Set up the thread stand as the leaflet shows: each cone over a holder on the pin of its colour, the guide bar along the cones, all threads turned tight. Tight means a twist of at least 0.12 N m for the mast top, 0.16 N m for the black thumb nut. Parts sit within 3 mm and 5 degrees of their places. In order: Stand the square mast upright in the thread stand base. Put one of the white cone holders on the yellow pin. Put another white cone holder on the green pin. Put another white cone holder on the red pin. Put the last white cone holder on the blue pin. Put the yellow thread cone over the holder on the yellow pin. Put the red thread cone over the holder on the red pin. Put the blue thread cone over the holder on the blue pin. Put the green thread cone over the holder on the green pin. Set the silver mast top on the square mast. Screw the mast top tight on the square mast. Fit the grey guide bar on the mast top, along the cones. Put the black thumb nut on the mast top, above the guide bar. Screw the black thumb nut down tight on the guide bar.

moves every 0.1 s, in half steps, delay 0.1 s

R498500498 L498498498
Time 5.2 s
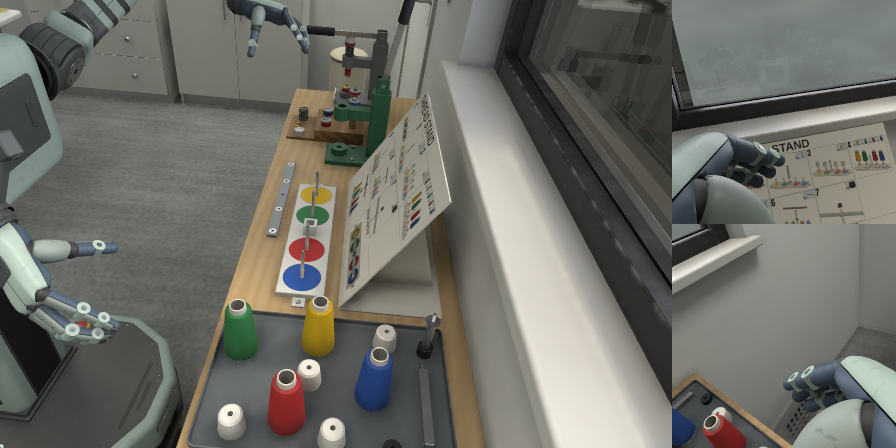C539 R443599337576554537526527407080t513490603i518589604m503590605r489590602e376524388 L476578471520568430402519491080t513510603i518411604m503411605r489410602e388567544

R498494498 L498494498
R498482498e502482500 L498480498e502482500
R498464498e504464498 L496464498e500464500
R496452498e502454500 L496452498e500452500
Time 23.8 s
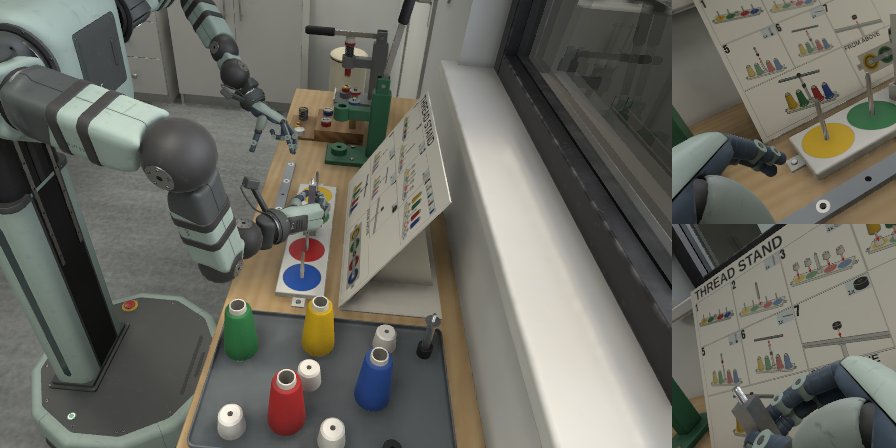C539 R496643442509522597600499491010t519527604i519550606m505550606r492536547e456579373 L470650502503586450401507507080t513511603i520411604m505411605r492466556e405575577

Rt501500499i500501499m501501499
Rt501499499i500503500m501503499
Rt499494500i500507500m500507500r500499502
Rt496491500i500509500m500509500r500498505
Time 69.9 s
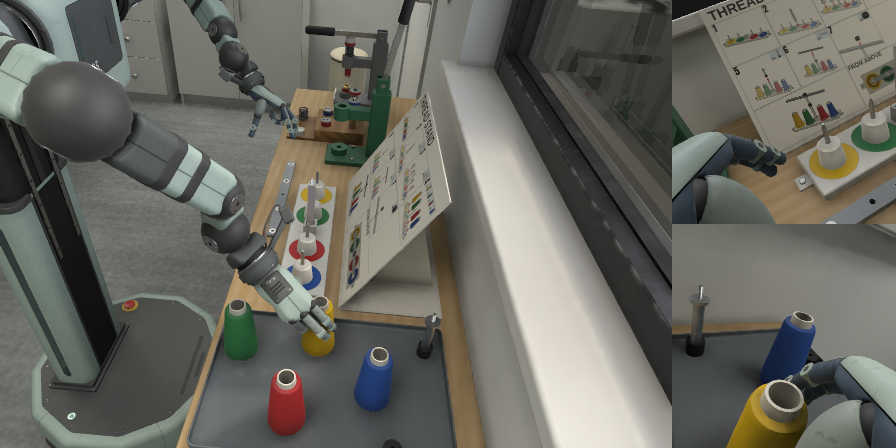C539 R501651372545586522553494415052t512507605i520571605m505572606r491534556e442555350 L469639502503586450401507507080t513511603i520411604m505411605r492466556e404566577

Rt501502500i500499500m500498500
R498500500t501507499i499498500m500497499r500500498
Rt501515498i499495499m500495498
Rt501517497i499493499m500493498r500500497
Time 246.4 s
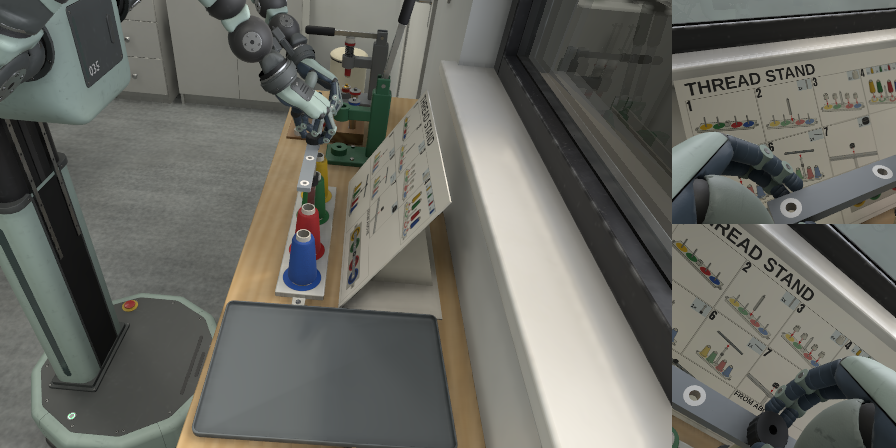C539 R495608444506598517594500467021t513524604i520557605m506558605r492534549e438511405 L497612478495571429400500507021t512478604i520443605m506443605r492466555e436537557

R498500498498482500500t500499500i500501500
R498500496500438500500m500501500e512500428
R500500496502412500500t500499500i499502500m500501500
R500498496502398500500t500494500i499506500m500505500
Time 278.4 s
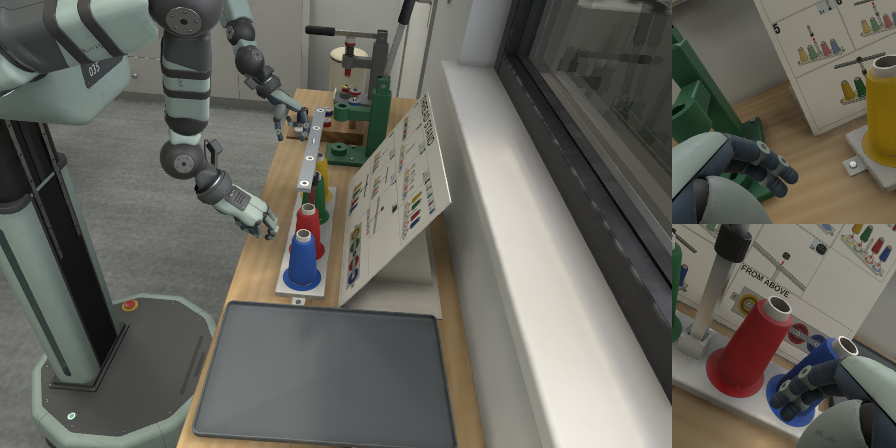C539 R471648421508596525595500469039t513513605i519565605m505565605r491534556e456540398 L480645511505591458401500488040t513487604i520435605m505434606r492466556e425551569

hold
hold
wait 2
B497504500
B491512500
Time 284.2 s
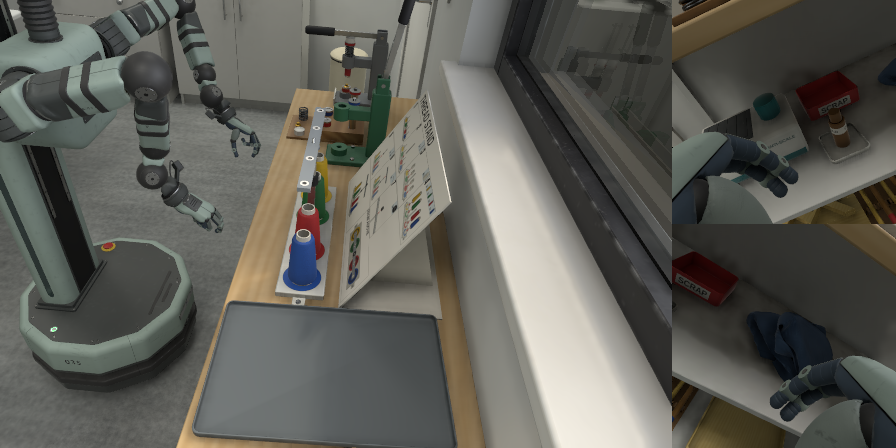C539 R429703488508597525595500469039t513513605i519565605m505565605r491534556e414594465 L438701578505591458401500488040t513487604i520435605m505434606r492466556e384605635

R498538498e500538498 L498538498e502540500
R498538498e500538500 L498536500e502538498
R498538500e500540500 L500536500e502538498
R498540500e500542498 L498540498e502542498
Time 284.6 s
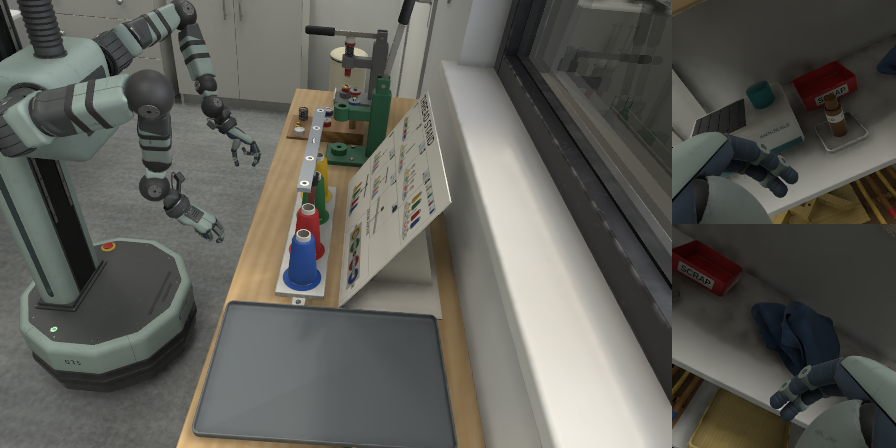C539 R428712488508597525595500469039t513513605i519565605m505565605r491534556e414602465 L438709578505591458401500488040t513487604i520435605m505434606r492466556e384613635

R498542498e500542498 L498542498e502544498
R498542498e500544498 L498542498e502544500
R500540500e500542500 L498540500e502542498
R500540500e500542500 L498540500e502542500
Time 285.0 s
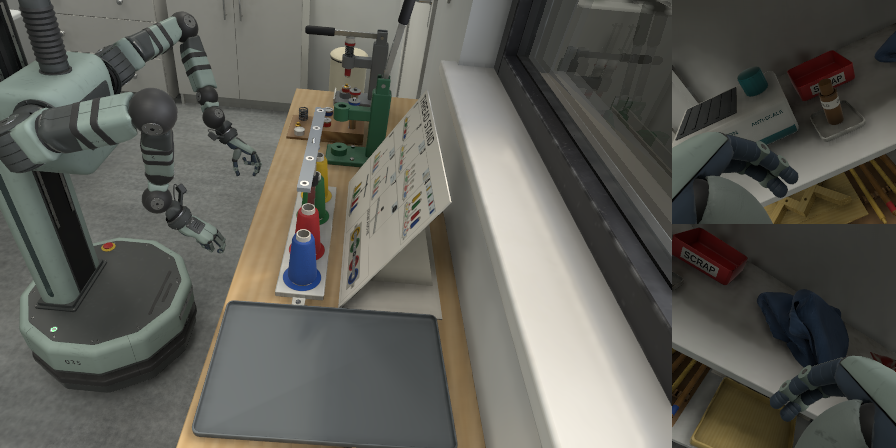C539 R428721488508597525595500469039t513513605i519565605m505565605r491534556e414611465 L438718577505591458401500488040t513487604i520435605m505434606r492466556e384622635

R498540500e500542500 L500538498e502540498
R498542498e500542498 L500540500e502542498
R498542498e500544498 L498540500e502542500
R498538500e500540500 L498538500e502540500
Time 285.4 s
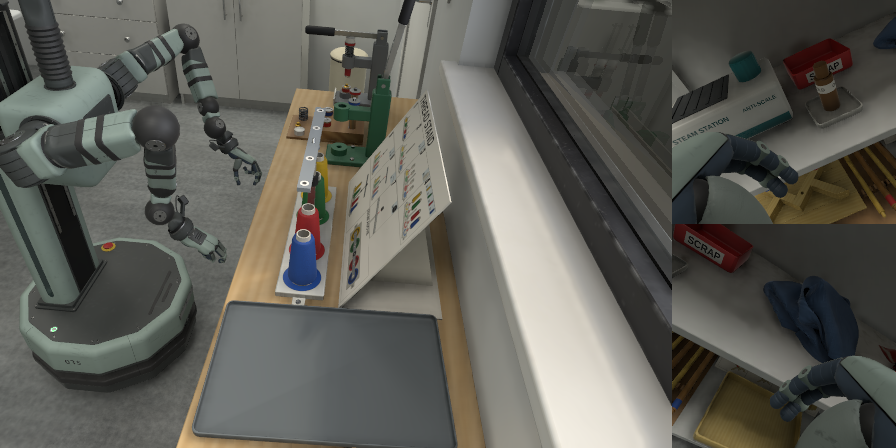C539 R428730488508597525595500469039t513513605i519565605m505565605r491534556e414621465 L438728578505591458401500488040t513487604i520435605m505434606r492466556e384631635

R498538500e500540500 L498536498e502540498
R498540500e500542500 L498540498e502542498
R498542498e500542498 L498542498e502544498
R498540500e500540498 L500540500e500542500
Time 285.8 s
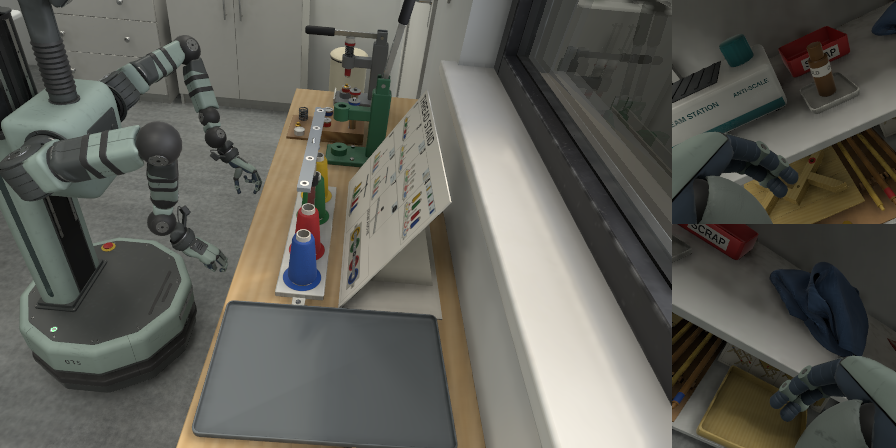C539 R428739488508597525595500469039t513513605i519565605m505565605r491534556e414629465 L438736577505591458401500488040t513487604i520435605m505434606r492466556e384640635

R500534500e498536498 L500534500e498538500
R500528500e496528498 L498526500e494532502
R498522498e498522498 L498520500e496526500
R498514500e500516498 L498514498e502516500
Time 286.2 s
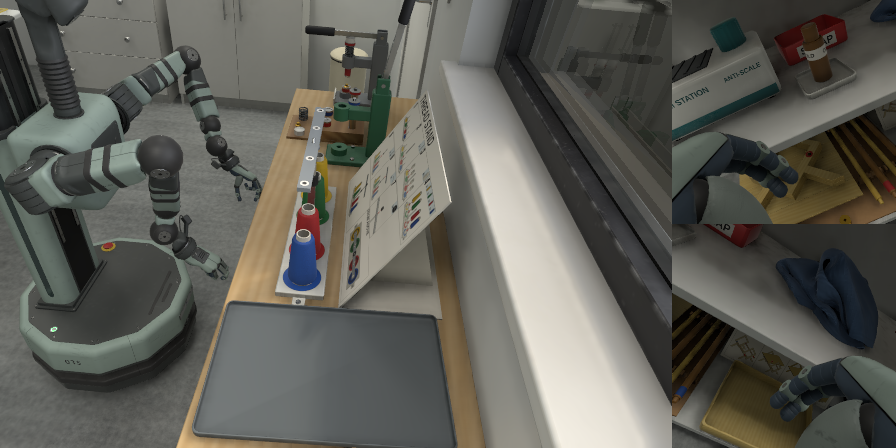C539 R429746488508597525595500469039t513513605i519565605m505565605r491534556e414637465 L438744578505591458401500488040t513487604i520435605m505434606r492466556e383649635

R498508500e500510500 L500508498e506508500
hold
hold
L498498500
hold
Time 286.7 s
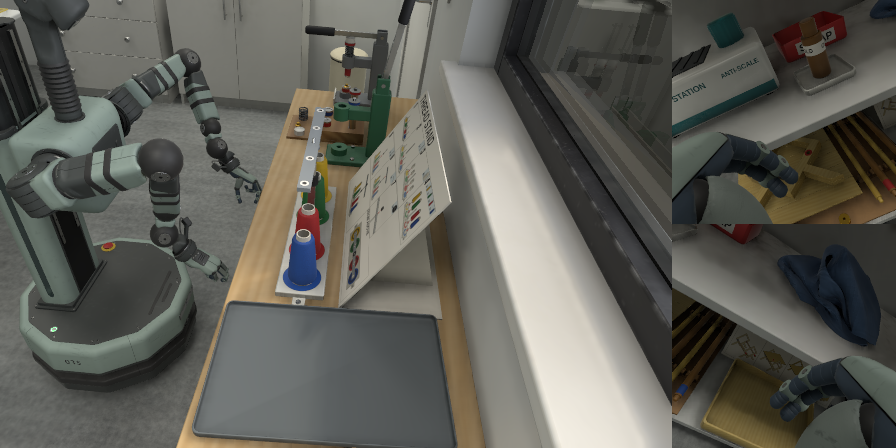C539 R428748488508597525595500469039t513513605i519565605m505565605r491534556e414639465 L438745578505591458401500488040t513487604i520435605m505434606r492466556e383651635

hold
R500502500 L498500498
R500506500e500508498 L498506498e502508498
R498514498e500516498 L500514500e502516498
R498524498e500524498 L500522500e502524500
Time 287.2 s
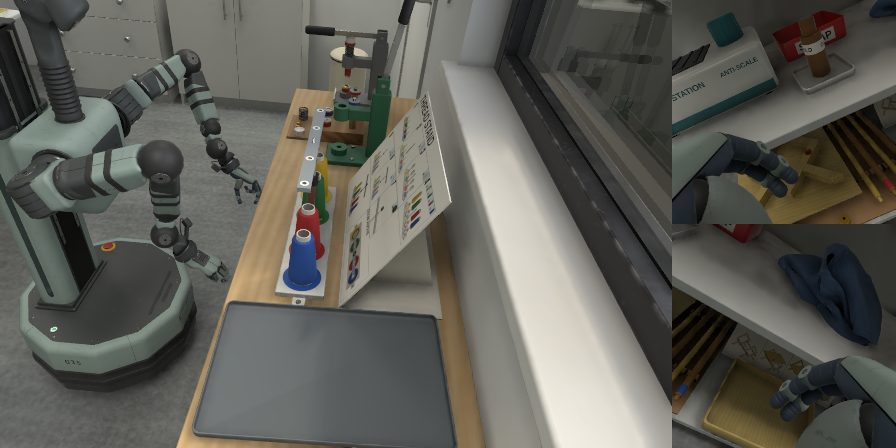C539 R428749488508597525595500469039t513513605i519565605m505565605r491534556e414640465 L438746577505591458401500488040t513487604i520435605m505434606r492466556e383651635

R500532500e500532500 L500530500e502532500
R500538500e500540500 L498538500e502540498
R498546500e502548500 L498546500e504546498
R498552500e504554500 L498552498e508548496
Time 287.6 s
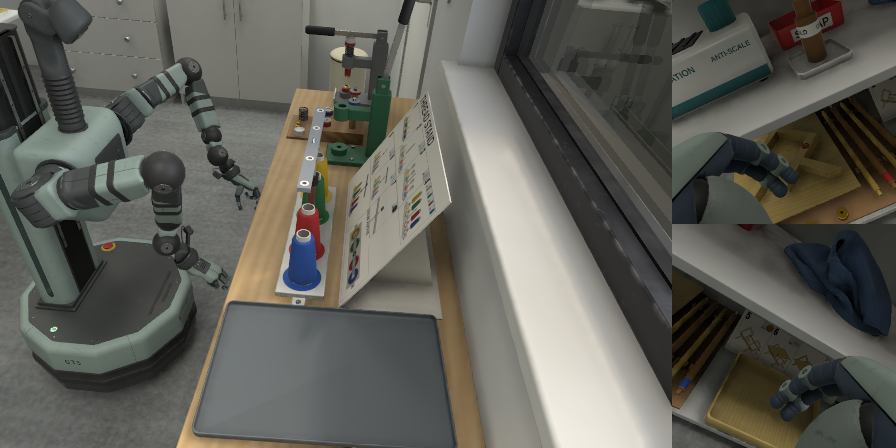C539 R428757488508597525595500469039t513513605i519565605m505565605r491534556e414647465 L438754578505591458401500488040t513487604i520435605m505434606r492466556e383658635

R500550498e502552500 L498550500e508548496
R500546498e502546500 L500546500e504546498
R498538500e500540500 L500536498e502540500
R498540500e500542498 L498538498e502540500
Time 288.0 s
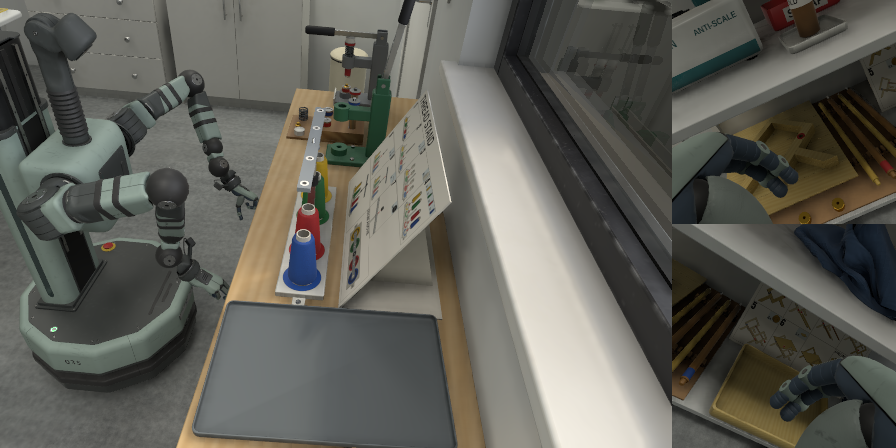C539 R429767488508597525595500469039t513513605i519565605m505565605r491534556e414658465 L438765578505591458401500488040t513487604i520435605m505434606r492466556e384668635

R498538498e500540498 L498536500e500540500
R498536498e500538498 L500536500e500538500
R498534500e500536500 L500534500e500538500
R500536500e500538500 L498536500e502538498
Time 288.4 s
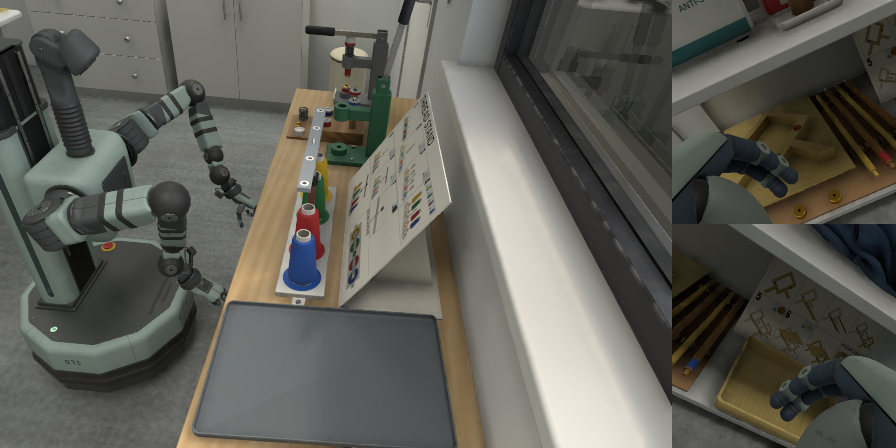C539 R428776488508597525595500469039t513513605i519565605m505565605r491534556e414666465 L438773577505591458401500488040t513487604i520435605m505434606r492466556e384677635

R500538500e500538500 L498536500e502538498
R500538500e500538500 L500536498e502538498
R498540500e500542500 L500540498e504542498
R498540500e500542498 L498540500e502542500
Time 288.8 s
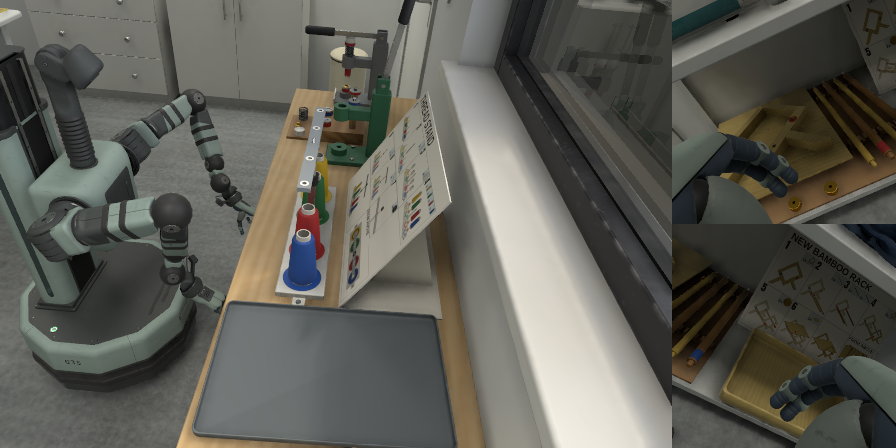C539 R428784488508597525595500469039t513513605i519565605m505565605r491534556e414674465 L438781577505591458401500488040t513487604i520435605m505434606r492466556e384685635

R498538500e500540498 L500536500e500540500
R500540500e500540500 L500538500e502540500
R500538500e500540500 L498538500e502540498
R500540498e500540500 L498540500e502540498
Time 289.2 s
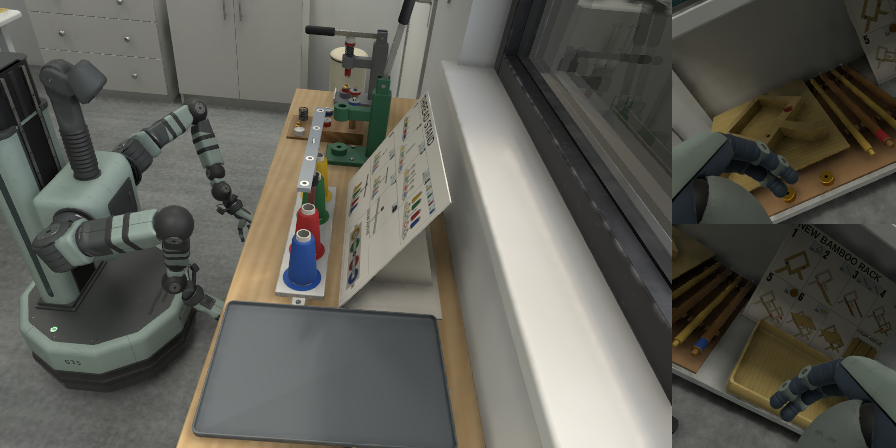C539 R428793488508597525595500469039t513513605i519565605m505565605r491534556e414683465 L438790578505591458401500488040t513487604i520435605m505434606r492466556e384694635

R498540498e500542498 L500540498e502542500
R498540500e500542498 L500540500e502542500
R500538500e500540500 L500536500e500540500
R500538500e500538500 L500536500e500538500
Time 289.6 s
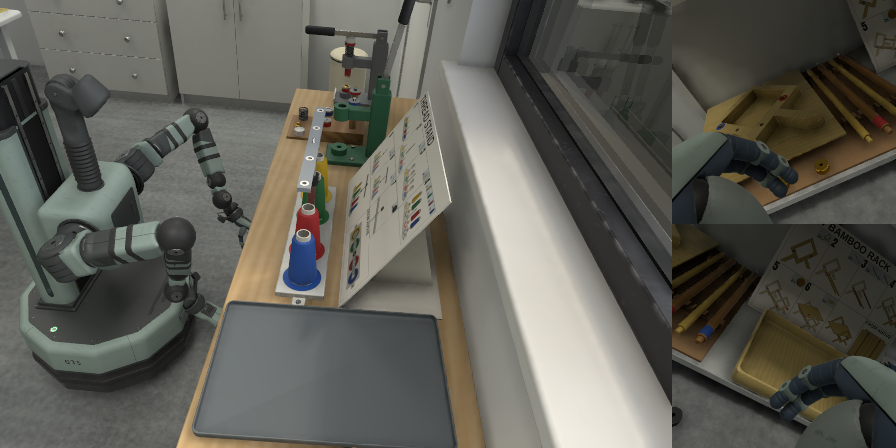C539 R428802488508597525595500469039t513513605i519565605m505565605r491534556e414692465 L438799577505591458401500488040t513487604i520435605m505434606r492466556e384703635

R500538500e500538500 L498536500e500538500
R498538500e500540500 L498538500e502540498
R498540500e500542500 L500540500e502542498
R500540500e500542498 L500540500e500542500
